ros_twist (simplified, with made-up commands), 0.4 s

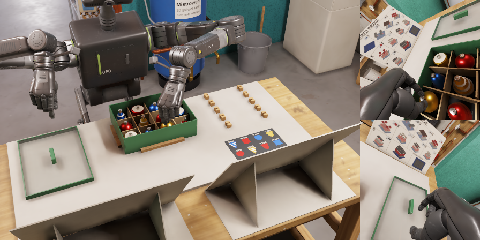R 423 -286 1027, 4 -2 -100, 95 -31 5, 23, tips 15 20 124, 15 73 125, 6 44 74, -10 41 66, -21 39 60. L 531 66 959, 3 -2 -100, -71 71 -4, 2, tips 15 -34 124, 16 -56 125, 6 -45 63, -10 -42 56, -22 -41 51. Base. Camera 1575 -297 1852, -72 28 -63, 37 93 -1

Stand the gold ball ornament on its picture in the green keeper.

right_twist: {linear: {x: 0.000, y: -0.001, z: 0.001}, angular: {x: 0.00, y: 0.00, z: 0.00}}
right_gripper: {position: 0.023}
right_thumb: {thumb_x: 0.000, thumb_y: 0.000, thumb_z: 0.000}
right_index: {index_x: 0.000, index_y: 0.000, index_z: 0.000}
right_middle: {middle_x: 0.000, middle_y: 0.000, middle_z: 0.000}
right_ring: {ring_x: 0.000, ring_y: 0.000, ring_z: 0.000}
right_little: {little_x: 0.000, little_y: 0.000, little_z: 0.000}
left_twist: {linear: {x: 0.000, y: -0.001, z: -0.033}, angular: {x: 0.00, y: 0.00, z: 0.00}}
left_gripper: {position: 0.000}
left_thumb: {thumb_x: 0.000, thumb_y: 0.000, thumb_z: 0.000}
left_index: {index_x: 0.000, index_y: 0.000, index_z: 0.000}
left_middle: {middle_x: 0.000, middle_y: 0.000, middle_z: 0.000}
left_ring: {ring_x: 0.000, ring_y: 0.000, ring_z: 0.000}
left_little: {little_x: 0.000, little_y: 0.000, little_z: 0.000}
cmd_vel: {linear: {x: 0.000, y: 0.000}, angular: {z: 0.000}}
